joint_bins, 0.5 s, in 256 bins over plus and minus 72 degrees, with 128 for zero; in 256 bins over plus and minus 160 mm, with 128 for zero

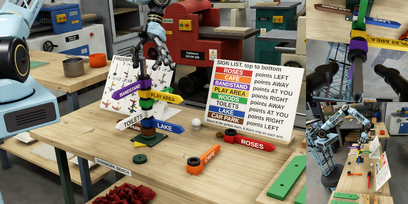R joints -56 58 -63 92 33 88 48, 629 150 334, -45 -23 -86, 44 -90 1, 68, tips 0 -47 176, 30 112 167, 0 44 178, -30 113 166. Torso joints 585. Base. Camera -79 -1100 711, 47 81 -36, 85 -53 -7

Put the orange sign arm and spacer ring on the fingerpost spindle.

126 126 126 133 128 126 126 135 128 128 128 128 132 125 128 129 128 128 134 124 129 128 128 128
